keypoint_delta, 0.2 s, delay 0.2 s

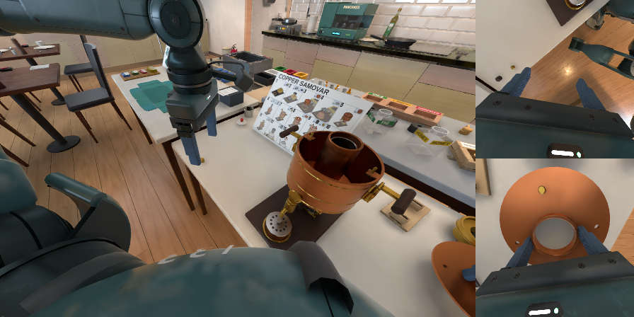R 560 433 42, 0 100 -1, 83 0 -56, 87. L -74 223 272, 0 100 -1, -23 0 -97, 90. Base. Head 22 45. Camera 506, 0 70 71, 100 0 0

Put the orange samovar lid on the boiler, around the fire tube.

R481400516513499499487499502 L500500500
